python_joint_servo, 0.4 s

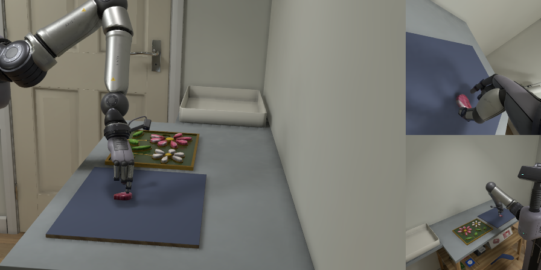R joints 138 31 -76 132 -4 8 70, 25 -513 44, 0 0 -100, -74 -68 0, 23, tips 13 15 104, 13 64 105, 5 36 62, -8 34 55. Torso joints 742. Base. Camera -894 -1115 520, 87 38 -30, 42 -91 5
arm.servo_j([2.411, 0.547, -1.335, 2.295, -0.064, 0.147, 1.229])
arm.gripper.move(0.023)
arm.move_thumb(0.013, 0.015, 0.104)
arm.move_index(0.013, 0.064, 0.105)
arm.move_middle(0.005, 0.036, 0.062)
arm.move_ring(-0.008, 0.034, 0.055)
torso.move(0.742)
base.move(0.000, 0.000, 0.000)

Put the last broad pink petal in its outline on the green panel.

arm.servo_j([2.399, 0.564, -1.329, 2.282, -0.052, 0.144, 1.234])
arm.move_thumb(0.013, 0.014, 0.104)
arm.move_middle(0.005, 0.037, 0.062)
